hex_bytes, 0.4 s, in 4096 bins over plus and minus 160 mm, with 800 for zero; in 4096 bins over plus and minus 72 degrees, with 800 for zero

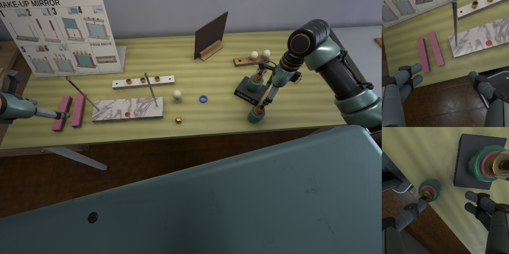R 295 517 372, -2 100 -4, 45 4 89, 67, tips 0 -42 141, 12 42 144, -12 42 144. L -433 429 252, -8 90 42, 96 19 -22, 82, tips 0 50 145, 12 -49 146, -12 -49 146. Base. Camera 632, 0 91 42, 100 0 0

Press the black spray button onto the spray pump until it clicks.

7FD8027B17FC8038047048007F380480080080080080080080680180580080080058E800800800800800800800800800800800800
